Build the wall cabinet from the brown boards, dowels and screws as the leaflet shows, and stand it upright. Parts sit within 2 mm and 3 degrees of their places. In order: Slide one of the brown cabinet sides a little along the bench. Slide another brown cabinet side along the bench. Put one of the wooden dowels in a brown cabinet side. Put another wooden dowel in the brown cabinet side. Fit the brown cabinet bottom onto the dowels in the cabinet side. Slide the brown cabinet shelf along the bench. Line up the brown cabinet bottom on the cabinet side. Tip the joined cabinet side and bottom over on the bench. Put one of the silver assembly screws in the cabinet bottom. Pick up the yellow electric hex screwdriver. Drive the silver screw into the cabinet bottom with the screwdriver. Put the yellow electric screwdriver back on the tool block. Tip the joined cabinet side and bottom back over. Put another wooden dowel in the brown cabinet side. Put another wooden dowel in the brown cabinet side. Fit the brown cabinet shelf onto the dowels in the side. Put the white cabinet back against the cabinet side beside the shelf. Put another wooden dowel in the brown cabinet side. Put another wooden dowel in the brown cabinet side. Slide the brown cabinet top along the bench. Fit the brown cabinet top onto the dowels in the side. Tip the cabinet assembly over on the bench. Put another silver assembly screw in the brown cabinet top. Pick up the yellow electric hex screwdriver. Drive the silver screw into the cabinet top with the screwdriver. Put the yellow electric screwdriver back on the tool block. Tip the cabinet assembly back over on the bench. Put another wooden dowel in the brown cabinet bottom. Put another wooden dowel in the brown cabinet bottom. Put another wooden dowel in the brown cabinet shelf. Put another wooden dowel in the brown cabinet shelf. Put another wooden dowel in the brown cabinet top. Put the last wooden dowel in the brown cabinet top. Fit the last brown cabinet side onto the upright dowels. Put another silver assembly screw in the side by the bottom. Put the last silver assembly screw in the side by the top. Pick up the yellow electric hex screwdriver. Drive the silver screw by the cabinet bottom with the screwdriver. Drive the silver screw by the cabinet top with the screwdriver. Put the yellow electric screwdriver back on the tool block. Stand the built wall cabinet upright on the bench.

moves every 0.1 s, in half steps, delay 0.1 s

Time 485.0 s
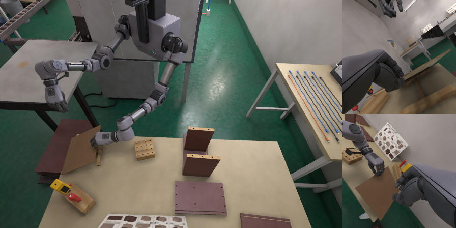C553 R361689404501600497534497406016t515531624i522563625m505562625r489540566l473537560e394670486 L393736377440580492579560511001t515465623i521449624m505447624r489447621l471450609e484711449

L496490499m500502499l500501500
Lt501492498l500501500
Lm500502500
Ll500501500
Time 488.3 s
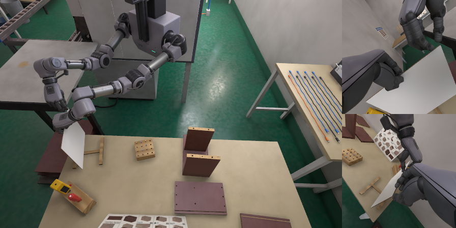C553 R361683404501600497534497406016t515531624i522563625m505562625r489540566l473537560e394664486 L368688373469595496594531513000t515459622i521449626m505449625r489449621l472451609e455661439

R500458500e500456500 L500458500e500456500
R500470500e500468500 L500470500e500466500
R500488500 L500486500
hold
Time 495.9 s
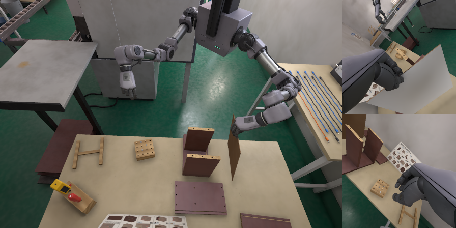C553 R454676419501600497523497403016t515531624i522563625m505562625r489540566l473537560e498657497 L591688370493600496596506473000t515460622i521449625m505450624r489451620l472451609e667660423

L464528522516500500500
L457518508
L455512501
L457512501500500500500
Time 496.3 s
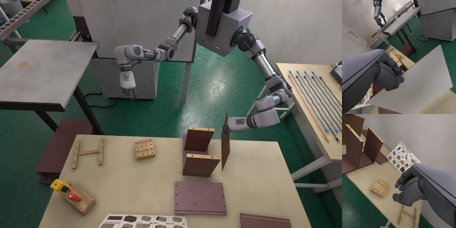C553 R454676419501600497523497403016t515531624i522563625m505562625r489540566l473537560e498657497 L583694375492600505596509474000t515460622i521449625m505450624r489451620l472451609e657672423

L465512502t508456470r500504498
L474508499501500498500
L487502500
hold
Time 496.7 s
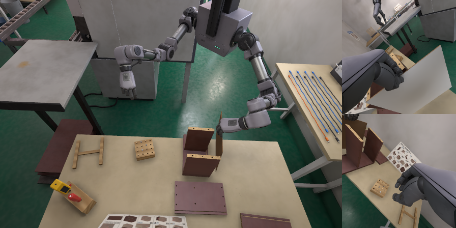C553 R454676419501600497523497403016t515531624i522563625m505562625r489540566l473537560e498657497 L576696375493600506596509474000t515460622i521449625m505450624r489451620l472451609e649677423

hold
L500500500
hold
hold
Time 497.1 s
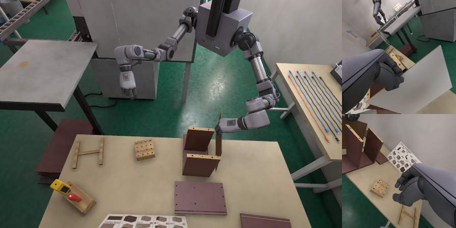C553 R454676419501600497523497403016t515531624i522563625m505562625r489540566l473537560e498657497 L576696375493600506596509474000t515460622i521449625m505450624r489451620l472451609e649678423

L501498498
hold
hold
hold
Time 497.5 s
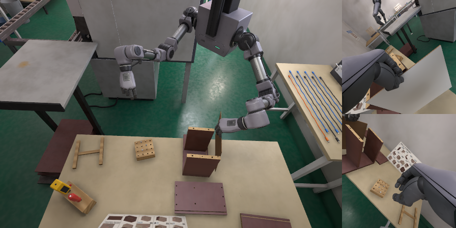C553 R454676419501600497523497403016t515531624i522563625m505562625r489540566l473537560e498657497 L576696375493600506596509474000t515460622i521449625m505450624r489451620l472451609e649678423

L498500499500500503500
L498500499502500504500
L497500497502500507500
L495500496502500507500
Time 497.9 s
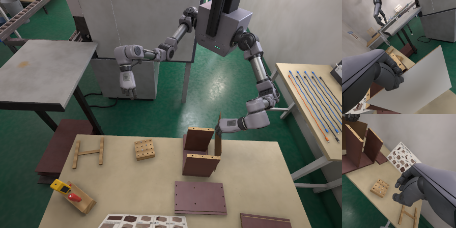C553 R454676419501600497523497403016t515531624i522563625m505562625r489540566l473537560e498657497 L576696375491599507596511474000t515460622i521449625m505450624r489451620l472451609e650677423

L495500496502500507500
L494500498502498507500
L497500497502498507500
L497500497501500508500
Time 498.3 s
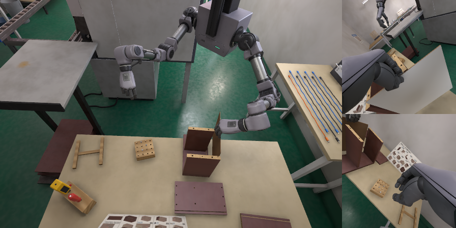C553 R454676419501600497523497403016t515531624i522563625m505562625r489540566l473537560e498657497 L574697375485599508595516475000t515460622i521449625m505450624r489451620l472451609e651677423

L495500496501500508500
L495502496502500507500
L497502497502500507500
L497500497502500507500
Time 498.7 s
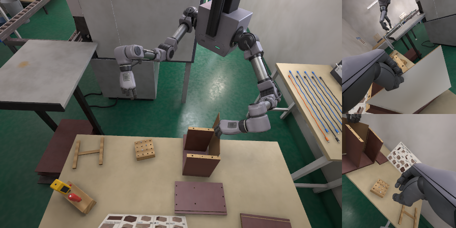C553 R454676419501600497523497403016t515531624i522563625m505562625r489540566l473537560e498657497 L573697374480597509594522475000t515460622i521449625m505450624r489451620l472451609e651677423

L497500497502500507500
L495500496502500507500
L495500496500500506500
L497500497500500506500
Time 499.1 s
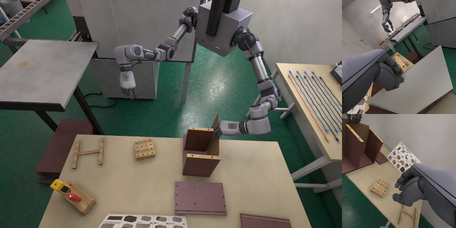C553 R454676419501600497523497403016t515531624i522563625m505562625r489540566l473537560e498657497 L572697373475596511593527475000t515460622i521449625m505450624r489451620l472451609e651677423

hold
hold
hold
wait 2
L500498500500500497500
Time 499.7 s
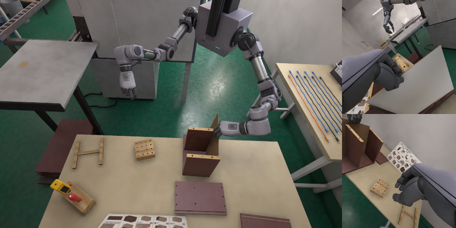C553 R454676419501600497523497403016t515531624i522563625m505562625r489540566l473537560e498657497 L572697373473596511592529475000t515460622i521449625m505450624r489451620l472451609e652677423

L498498499
L498498499501500496500
L498498499501500493500i497537473m500519486r500503499
L497498500501500493500
